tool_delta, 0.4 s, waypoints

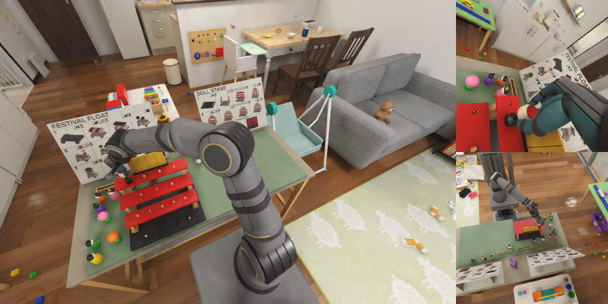R -385 515 361, -1 100 1, -91 -1 42, 15, tips 13 20 105, 13 58 106, 5 37 54. Base. Camera 729, 0 74 67, 100 0 0

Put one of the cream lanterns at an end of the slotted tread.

R499500473500500500506t500496500i501505500m500500501 B500500500
